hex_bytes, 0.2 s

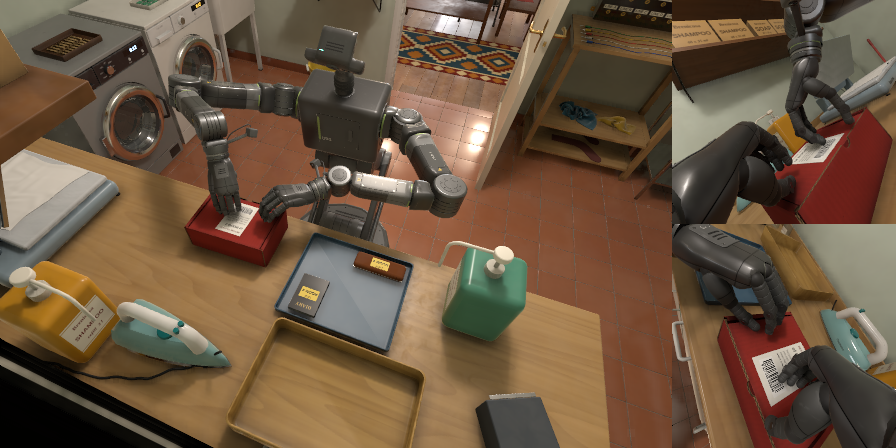R -270 799 729, -2 100 8, 29 9 -95, 46, tips 15 13 124, 21 72 125, 4 76 125, -12 81 121, -28 82 109. L -170 794 681, -66 69 -30, 63 72 28, 13, tips 14 -34 124, 20 -61 126, 4 -61 125, -12 -62 122, -28 -64 109. Base. Camera 897, 2 77 63, 100 -3 0

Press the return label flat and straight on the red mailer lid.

7AC8747F08008008006828008008008028347FD7FD8237FD8008008008008008008047FE802800800800AC1800800800800800800800800800800800800800800800800800800
